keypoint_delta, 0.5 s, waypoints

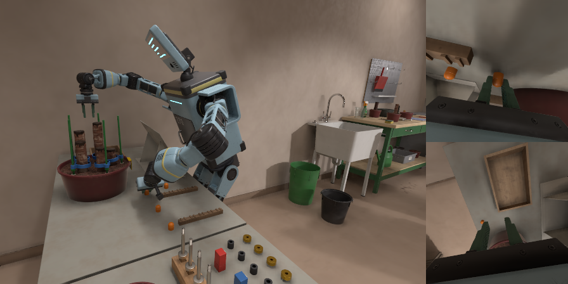R -718 229 1365, 0 100 0, 87 0 49, 34. L -293 516 1016, -35 70 62, -87 0 -49, 21. Base. Camera 1301, 1 25 97, 100 -4 0

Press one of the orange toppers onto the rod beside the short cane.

R500500500 L500447500519501509482501489 B500500500
